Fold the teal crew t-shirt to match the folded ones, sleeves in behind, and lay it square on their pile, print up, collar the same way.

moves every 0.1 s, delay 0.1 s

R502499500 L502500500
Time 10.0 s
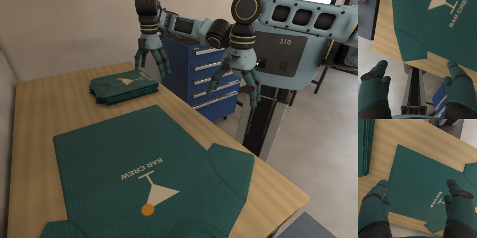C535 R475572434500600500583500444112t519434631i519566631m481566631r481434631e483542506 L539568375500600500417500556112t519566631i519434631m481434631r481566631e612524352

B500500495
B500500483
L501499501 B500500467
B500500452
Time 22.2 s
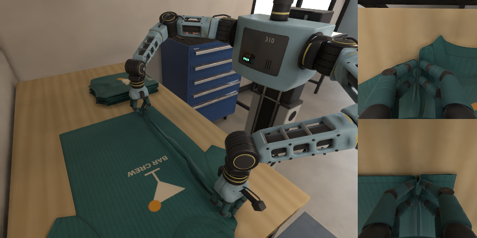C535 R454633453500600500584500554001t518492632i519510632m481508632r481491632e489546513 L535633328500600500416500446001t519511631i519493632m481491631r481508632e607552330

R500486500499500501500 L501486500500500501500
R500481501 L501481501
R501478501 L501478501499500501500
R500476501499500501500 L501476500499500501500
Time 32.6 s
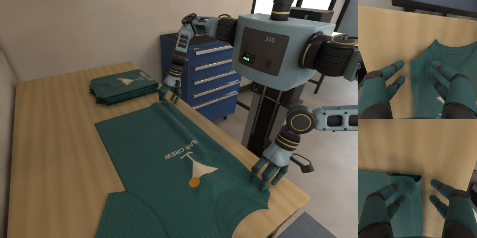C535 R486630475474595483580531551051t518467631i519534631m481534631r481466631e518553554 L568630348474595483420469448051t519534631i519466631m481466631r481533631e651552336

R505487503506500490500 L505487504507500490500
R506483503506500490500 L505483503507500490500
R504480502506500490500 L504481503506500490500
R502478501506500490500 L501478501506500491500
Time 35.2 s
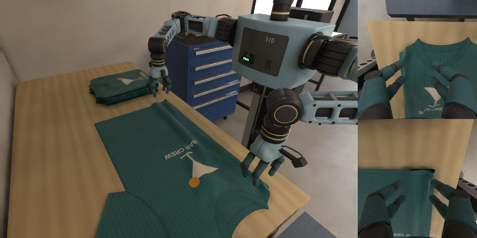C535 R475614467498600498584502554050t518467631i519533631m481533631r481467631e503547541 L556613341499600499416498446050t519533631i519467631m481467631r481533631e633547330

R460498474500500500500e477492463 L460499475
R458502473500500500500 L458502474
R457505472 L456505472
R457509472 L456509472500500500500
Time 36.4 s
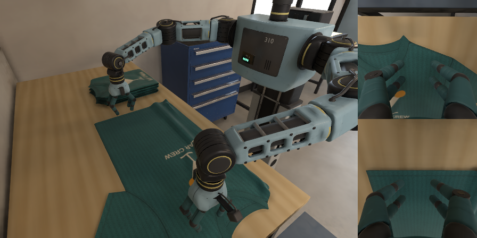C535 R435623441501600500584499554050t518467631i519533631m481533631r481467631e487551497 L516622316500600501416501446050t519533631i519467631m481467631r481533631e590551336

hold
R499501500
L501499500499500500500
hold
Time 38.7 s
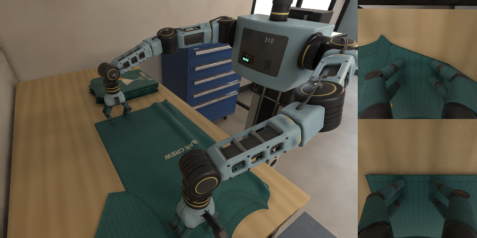C535 R430632438500600500584500554050t518467631i519533631m481533631r481467631e489558485 L511632312500600500416500446050t519533631i519467631m481467631r481533631e578558344

R501503501 L502504501
hold
R502501501
hold
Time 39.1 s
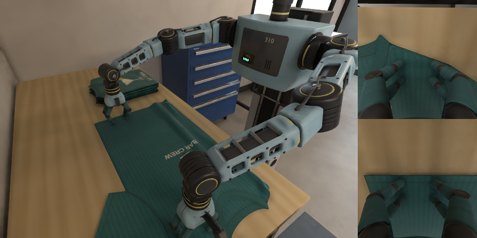C535 R430633438500600500584500554050t518467631i519533631m481533631r481467631e489558484 L511633312500600500416500446050t519533631i519467631m481467631r481533631e578559344

Lm500500501
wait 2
R503501502t500505500i500495500m500495500r500505500 L503501502t500495500i500505500m500505500r500495500
R504501503 L504501503
R505501503t500505500i500495500m500495500r500505500 L505501503t500495500i500505500m500505500
R505501503t500506500i500495500m500495500r500505500 L505501503t500495500i500505500m500505500r500495500
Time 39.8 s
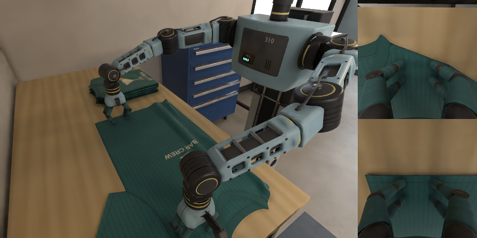C535 R430633438500600500584500554045t518470631i519531631m481531631r481469631e489558485 L511633312500600500416500446045t519530631i519469631m481469631r481531631e579558344

R505501503i500495500m500495500r500506500 L505501503t500495500i500505500m500505500r500495500
R506501504t500506500i500495500m500495500 L505501503t500495500i500505500m500505500r500495500
R506501504t500506500i500495500m500495500r500506500 L505501503t500495500i500505500m500505500r500495500
R506501504t500506500i500495500m500495500r500506500 L505501503t500495500i500505500m500505500r500495500
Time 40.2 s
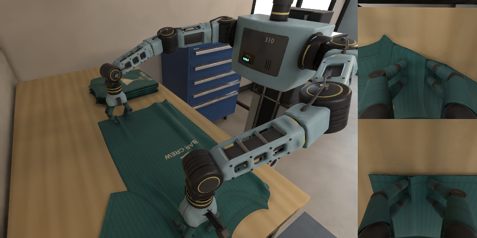C535 R432633439500600500584500554035t518476631i519526631m481526631r481474631e488558487 L512633313500600500416500446034t519524631i519474631m481474631r481527631e581558342

R505501503t500506500i500495500m500495500r500506500 L505501503t500495500i500505500m500505500r500495500
R505501504t500506500i500495500m500495500r500506500 L505501503t500495500i500505500m500505500r500495500
R505501503t500506500i500495500m500495500r500506500 L505501503t500495500i500505500m500505500r500495500
R505501503t500506500i500495500m500495500r500506500 L505501503t500495500i500505500m500505500r500495500
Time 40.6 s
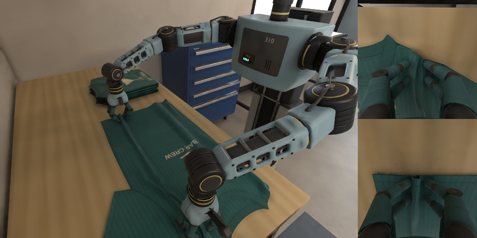C535 R433633440500600499584500554022t518483631i519520631m481520631r481480631e488557490 L513633314500600500416500446023t519519631i519479631m481479631r481522631e583557341

R505501503t500506500i500495500m500495500r500506500 L505501503t500495500i500505500m500505500r500495500
R505501504t500506500i500495500m500495500r500506500 L505501503t500495500i500505500m500505500r500495500
R505501504t500506500i500495500m500495500r500506500 L505501503t500495500i500505500m500504500r500495500
R505501504t500506500i500495500m500495500r500506500 L505501503t500495500i500505500m500504500r500495500
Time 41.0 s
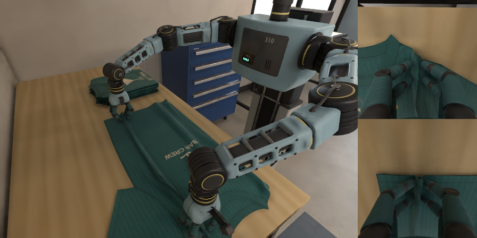C535 R434633441500600499584500554009t518490631i519515631m481515631r481486631e488556492 L515633315500600500416500446012t519513631i519485631m481485631r481517631e584557339

Rt500506500i500495500m500495500r500506500 Lt500495500i500505500m500504500r500495500
Rt500506500i500495500m500495500r500506500 Lt500495500i500505500m500504500r500495500
R502502501t500502499i500494500m500495500r500506500 Lt500494500i500505500m500504500r500495500
Ri500498499m500494499r500507499 Lt500494499i500505500m500505500r500495500
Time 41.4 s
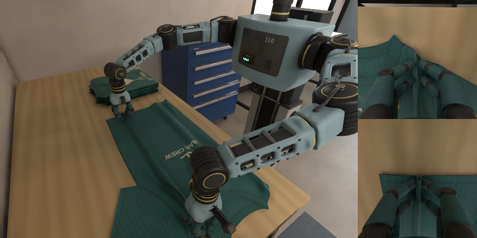C535 R435633441500600500584501554002t518494632i519513632m481511632r481491632e488556494 L515633315500600500416500446004t519509632i519489631m481489631r481512631e586556339

Rm500493499r500508499 Lt500498499i500506499m500505500r500495500
Rt500503499i500496499m500496499r500505498 L502502501i500502499m500506500r500494500
Rt500512494i500482492m500482491r500519490 Lm500507499r500493499
Rt500521488i500468482m500469481r500531479 Lm500508499r500497499
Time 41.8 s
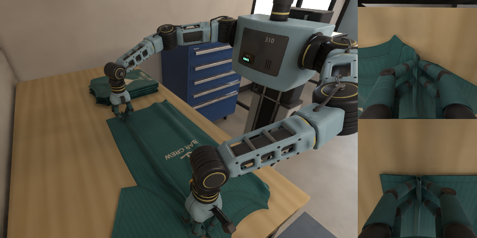C535 R435633441500600499584501554003t518493632i519512632m481511633r481492633e488556494 L516633315500600500416500446002t519508632i519489632m481491632r481510632e586556339

Rt500527482i500461472m500461471r500540469 Lt500488495i500517493m500516492r500483492
Lt500480489i500530483m500529481r500470481
Lt500473483i500539472m500538470r500460470
Lr500461471
Lm500537471
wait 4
R502498502 L502498500
R503493503e499493502 L503493501
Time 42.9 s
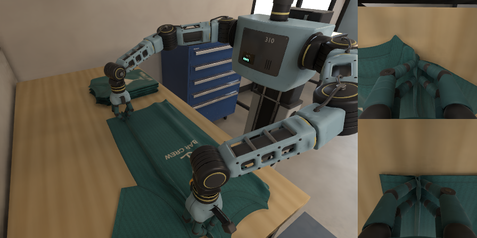C535 R435633441500600499584500554001t518494632i519511631m481509632r481493632e488556494 L516633316500600500416500446000t519507632i519491631m481493632r481509632e586556338

R504489503 L505488501
R505484504 L507484502
R507482506 L509482504
R508480507 L510480505
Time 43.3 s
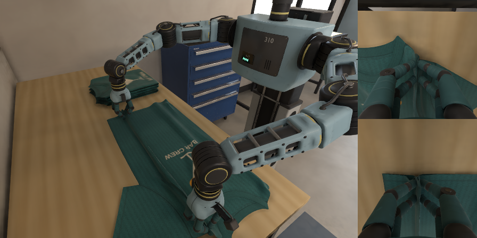C535 R436629442500600500584500554001t518494632i519511631m481509632r481493632e487553496 L517629316500600500416500446000t519507632i519491631m481493632r481509632e588554337

R510479508 L511480506
R511478508 L512478506
R513477509 L513478508
R514476509 L514476508
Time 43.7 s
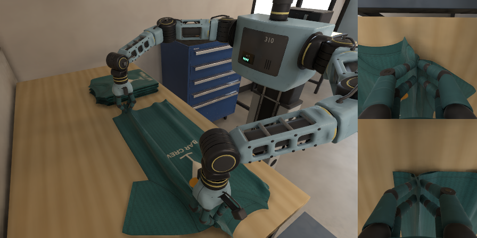C535 R439622445500600500584501554001t518494632i519511631m481509632r481493632e487549502 L520622318500600499416500446000t519507632i519491631m481493632r481509632e593551334

R515475510 L516475509
R515474510 L516473509
R516472511 L517473510
R517472512 L518472511
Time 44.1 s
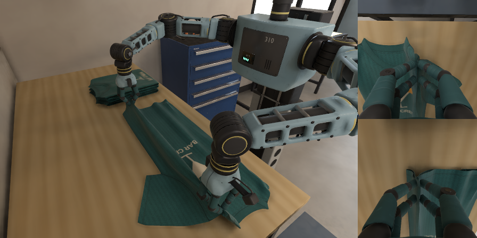C535 R443615447500600499584501554001t518494632i519511631m481509632r481493632e488545509 L524615320500600499416499446000t519507631i519491631m481493632r481509632e600547332

R519472513 L519471512
R519472513 L519471512
R520471513 L520471512
R520471513 L520472512
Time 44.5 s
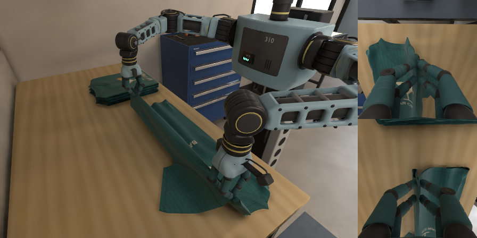C535 R449606451499600499584501554001t518494632i519511631m481509632r481493632e490542516 L530606324500600499416499446000t519507631i519491631m481493632r481509632e607543330

R521471513 L521472513
R522472514 L522472514e518490499
R522473515 L522473514e518489500
R522474515 L523474514
